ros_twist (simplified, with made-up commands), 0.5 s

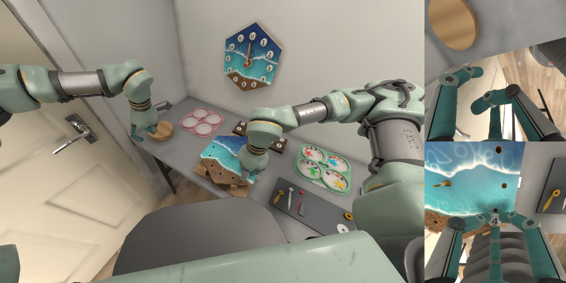R 334 -175 89, 0 0 -100, -94 -35 0, 17, tips 0 -17 146, 14 8 146, -14 8 147. L 520 176 151, 10 17 -98, -49 -85 -19, 46, tips 0 -28 102, 28 -16 147, -28 -16 147. Base. Camera 103 -12 560, 64 -10 -76, -15 -99 0

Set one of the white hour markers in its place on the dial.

right_twist: {linear: {x: 0.011, y: -0.013, z: -0.015}, angular: {x: 0.00, y: 0.00, z: 0.02}}
right_gripper: {position: 0.003}
right_thumb: {thumb_x: 0.000, thumb_y: 0.000, thumb_z: 0.000}
right_index: {index_x: 0.000, index_y: 0.000, index_z: 0.000}
right_middle: {middle_x: 0.000, middle_y: 0.000, middle_z: 0.000}
left_twist: {linear: {x: 0.000, y: 0.000, z: 0.000}, angular: {x: 0.00, y: 0.00, z: 0.00}}
left_gripper: {position: 0.046}
left_thumb: {thumb_x: 0.000, thumb_y: 0.000, thumb_z: 0.000}
left_index: {index_x: 0.000, index_y: 0.000, index_z: 0.000}
left_middle: {middle_x: 0.000, middle_y: 0.000, middle_z: 0.000}
cmd_vel: {linear: {x: 0.000, y: 0.000}, angular: {z: 0.000}}
